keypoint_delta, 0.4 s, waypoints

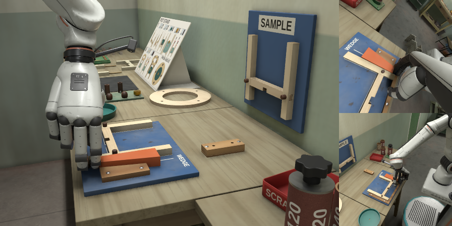R -185 323 690, -13 96 25, 13 27 -96, 55, tips 21 28 177, 34 104 178, 9 104 178, -14 57 94, -30 56 85. Base. Camera 362, -1 33 94, 100 2 0

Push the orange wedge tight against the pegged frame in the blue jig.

R491500498497499504499501496t500500500i501500500m500500499r500500500l501500500 B500500500
